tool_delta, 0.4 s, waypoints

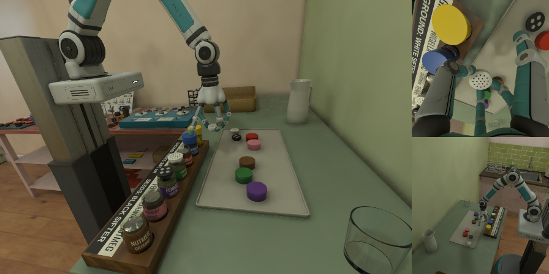R 7 245 666, 0 100 0, 84 0 -55, 41, tips 0 -27 146, 91 -29 144, 17 24 146, -17 24 146, -97 -32 141. Base. Camera 390, -4 40 92, 100 9 0

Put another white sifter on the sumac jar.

R405468481501499535485t500517492i499500500m491488494r510487493l504501502 B500500500
